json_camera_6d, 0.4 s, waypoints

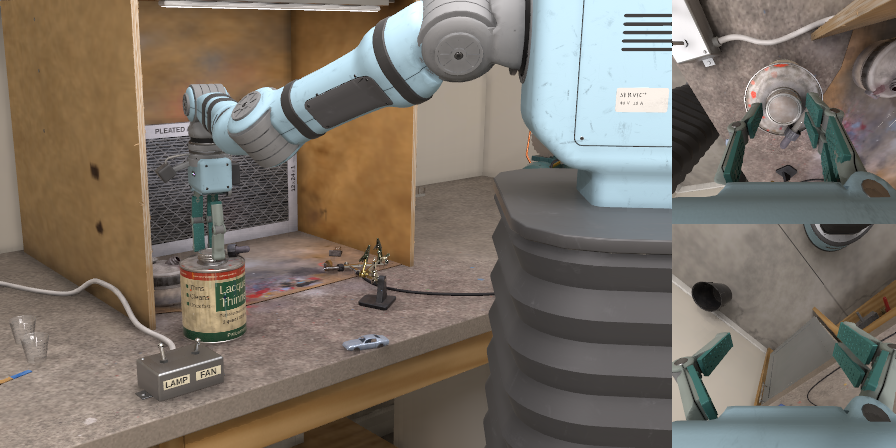R 787 -90 1342, 0 97 23, -99 -3 11, 120. L -205 34 1309, 0 97 23, -43 -21 88, 55. Camera 1353, 0 -97 -23
{"right": {"position": [0.787, -0.090, 1.342], "rotation": [-0.114, 0.232, -0.966, -0.994, -0.026, 0.111], "gripper": 0.120}, "left": {"position": [-0.205, 0.034, 1.309], "rotation": [-0.901, 0.099, -0.422, -0.433, -0.208, 0.877], "gripper": 0.055}}

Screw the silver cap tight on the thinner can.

{"right": {"position": [0.787, -0.090, 1.342], "rotation": [-0.114, 0.232, -0.966, -0.993, -0.027, 0.111], "gripper": 0.120}, "left": {"position": [-0.205, 0.034, 1.309], "rotation": [-0.581, 0.188, -0.792, -0.814, -0.133, 0.566], "gripper": 0.054}}
